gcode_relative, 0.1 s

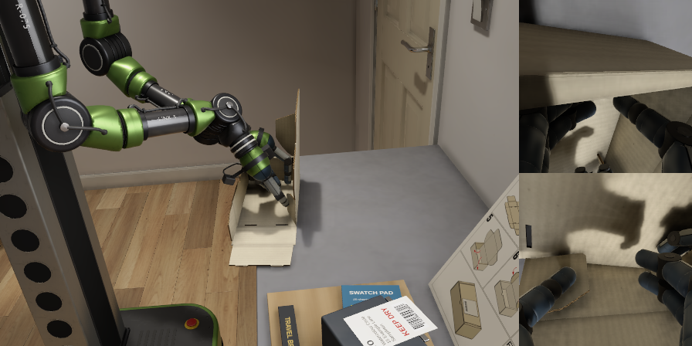R 464 -42 831, 39 27 -88, -32 93 14, 56, tips 0 -36 145, 12 35 147, -12 38 147. L 475 55 804, 48 -14 -87, 88 1 48, 13, tips 0 16 146, 12 -13 146, -12 -16 147. Base. Camera 454 -1041 1423, -3 88 -47, 100 -2 -9

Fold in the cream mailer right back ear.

T1 G91 G1 X0.0 Y0.0 Z0.0 A0.0 B0.0 C0.0 S65.3
T1 M100 (thumb) 0.0 -1.9 0.1
T2 G91 G1 X0.0 Y0.0 Z0.0 A0.0 B0.0 C0.0 S28.6
